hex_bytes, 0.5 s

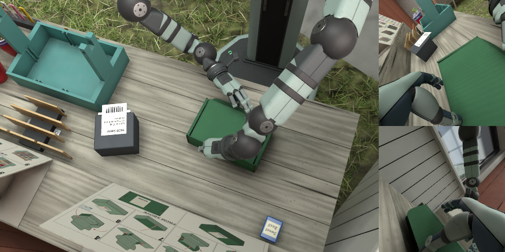R 51 1045 462, 38 65 -66, 31 -76 -57, 81, tips 13 -10 102, 20 89 104, 5 90 106, -8 34 55. L -18 1037 330, 18 98 10, 97 -16 -17, 65, tips 12 -1 105, 19 -79 105, 6 -79 105, -8 -34 53. Base. Camera 1111, -10 93 36, 99 10 0

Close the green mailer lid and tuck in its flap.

77292177E8008008000008008008008008008008008008008008008007FA7F77EB7B28137E52DC8028107FD8017E97FD80080080080080080F800800800
